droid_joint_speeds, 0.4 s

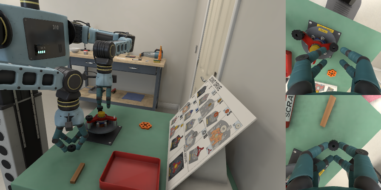R joints 80 61 -104 131 -109 76 37, 338 -190 45, 0 1 -100, -81 -59 0, 20, tips 19 -18 131, 19 19 131, -19 7 127, -19 -7 127. L joints 84 24 -93 115 -97 87 -155, 353 16 117, 0 0 -100, -39 92 0, 33, tips 19 24 131, 19 -24 131, -19 -24 131, -19 24 131. Torso joints 735. Base. Camera 647 -584 403, -20 92 -34, 97 24 9

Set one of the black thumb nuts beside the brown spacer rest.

[-0.09, -0.03, -0.04, -0.06, -0.10, -0.07, 0.00, 0.95, 0.000, 0.000, 0.000, 0.000, 0.000, 0.000, 0.000, 0.000, 0.000, 0.000, 0.000, 0.000, 0.00, 0.00, 0.00, 0.00, 0.00, 0.00, 0.00, 0.71, 0.000, 0.000, 0.000, 0.000, 0.000, 0.000, 0.000, 0.000, 0.000, 0.000, 0.000, 0.000, 0.000, 0.000, 0.000, 0.000]
